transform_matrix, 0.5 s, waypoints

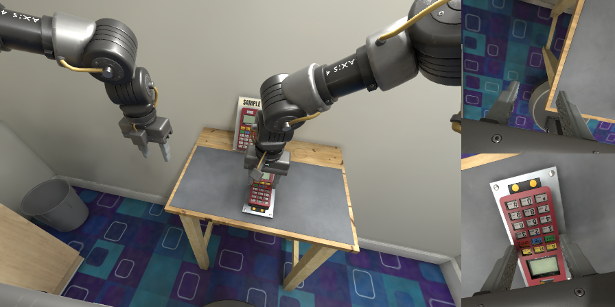R 490 -21 39, -1 0 -100, 5 100 0, 57. L 482 282 110, 0 0 -100, -6 -100 0, 52. Base. Camera 129 13 540, 67 11 -73, 17 -99 0
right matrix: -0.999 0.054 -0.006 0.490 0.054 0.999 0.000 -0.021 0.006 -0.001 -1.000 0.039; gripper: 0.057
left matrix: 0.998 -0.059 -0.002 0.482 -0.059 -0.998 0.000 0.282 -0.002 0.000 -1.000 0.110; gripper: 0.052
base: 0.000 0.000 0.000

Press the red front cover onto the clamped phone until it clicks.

right matrix: -0.998 0.055 -0.005 0.490 0.055 0.998 0.000 -0.020 0.005 -0.001 -1.000 0.031; gripper: 0.047
left matrix: 0.998 -0.059 -0.003 0.482 -0.059 -0.998 0.001 0.281 -0.003 -0.001 -1.000 0.110
